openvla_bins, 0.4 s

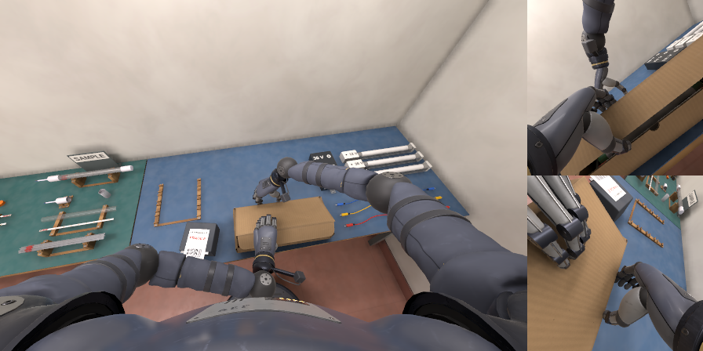R 25 111 829, 23 57 79, -97 14 18, 59, tips 13 10 124, 20 85 125, 4 84 125, -13 85 122, -27 87 109. L 30 209 717, 8 10 99, -4 99 -10, 77, tips 16 0 124, 21 -92 125, 4 -91 125, -12 -90 121, -28 -91 108. Base. Head 0 56. Camera 1593, 0 -57 -82

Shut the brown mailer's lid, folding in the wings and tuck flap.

128 128 128 128 128 128 147 129 127 128 128 127 128 128 128 128 128 128 128 128 128 128 126 116 137 111 128 129 125 129 113 128 127 136 128 128 132 128 128 132 128 128 132 129 128 128 128 128 128
